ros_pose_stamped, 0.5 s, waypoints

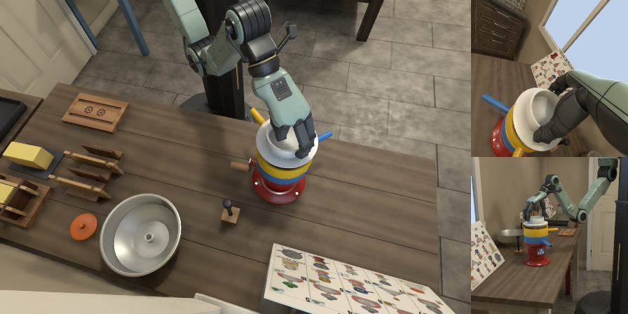R 169 661 284, 1 8 -100, 21 98 8, 97, tips 19 -1 149, 31 114 150, 8 115 150, -14 52 67. Base. Camera 476 863 847, -27 -38 -88, -74 67 -6
pose: {position: {x: 0.1693, y: 0.6612, z: 0.2843}, orientation: {x: 0.104, y: 0.994, z: 0.040, w: 0.003}}
gripper: {position: 0.0965}
thumb: {thumb_x: 0.0191, thumb_y: -0.0015, thumb_z: 0.1491}
index: {index_x: 0.0310, index_y: 0.1136, index_z: 0.1502}
middle: {middle_x: 0.0077, middle_y: 0.1146, middle_z: 0.1500}
ring: {ring_x: -0.0135, ring_y: 0.0522, ring_z: 0.0674}
base: {forward: 0.0000, left: 0.0000, turn_left: 0.000}

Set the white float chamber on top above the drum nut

pose: {position: {x: 0.1679, y: 0.6605, z: 0.2649}, orientation: {x: 0.105, y: 0.994, z: 0.040, w: 0.002}}
gripper: {position: 0.0817}
thumb: {thumb_x: 0.0206, thumb_y: 0.0221, thumb_z: 0.1499}
index: {index_x: 0.0298, index_y: 0.1023, index_z: 0.1519}
middle: {middle_x: 0.0080, middle_y: 0.1030, middle_z: 0.1499}
